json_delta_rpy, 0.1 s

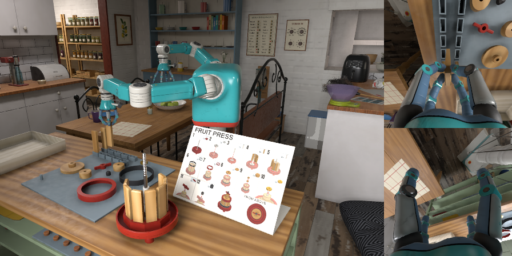R 394 -281 318, 0 0 -100, 0 100 0, 126, tips 0 -73 123, 72 0 123, 0 72 123, -72 0 123. L 537 291 193, 1 0 -100, -38 92 -1, 14, tips 0 13 123, 14 0 123, 0 -14 123, -14 0 122. Base. Camera -121 1615 632, 16 -94 -31, -99 -17 0

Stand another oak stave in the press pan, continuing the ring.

{"left": {"position": {"x": -9.1, "y": 21.7, "z": 1.1}, "rotation": {"roll": 0.1, "pitch": -0.1, "yaw": 0.6}, "grip": 0.00}}
